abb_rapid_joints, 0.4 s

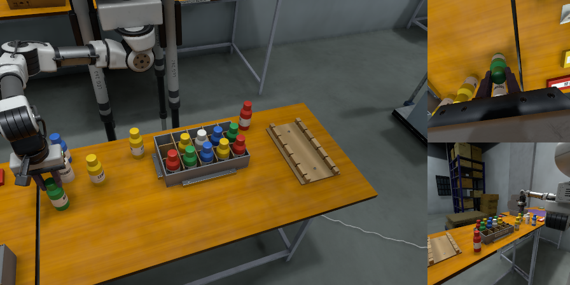R joints 85 101 -81 93 -78 98 10, 663 -321 106, 0 0 -100, -1 -100 0, 27. Torso joints 595. Base. Camera 1255 -124 824, -62 28 -73, 34 94 6
MoveAbsJ [84.6,101.2,-81.0,92.7,-78.3,98.3,10.5], vmax, fine, tool0;
g_MoveTo 27.4;
Set_torso [595.1];
Set_base [0.0,0.0,0.0];

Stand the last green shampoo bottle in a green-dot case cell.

MoveAbsJ [84.1,103.4,-79.0,91.0,-76.2,100.5,10.0], vmax, fine, tool0;
g_MoveTo 22.0;
